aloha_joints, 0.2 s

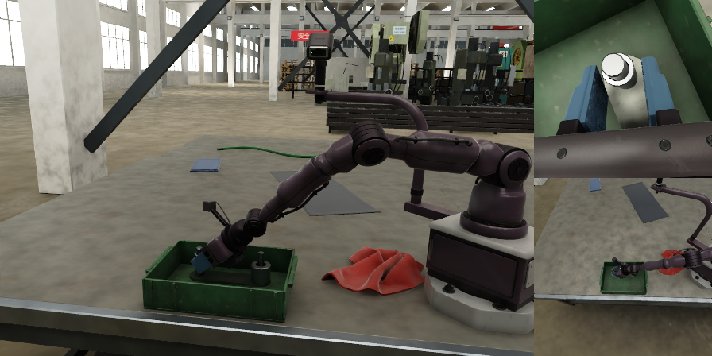R joints 23 76 -29 68 15 -3 25, 456 -444 818, 37 -65 -66, -87 -49 0, 34. Camera 906 404 1259, -58 -78 -24, -80 59 2
[0.404, 1.333, -0.515, 1.187, 0.261, -0.052, 0.440, 0.36]

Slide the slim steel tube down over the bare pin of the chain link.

[0.404, 1.332, -0.514, 1.188, 0.261, -0.054, 0.440, 0.49]
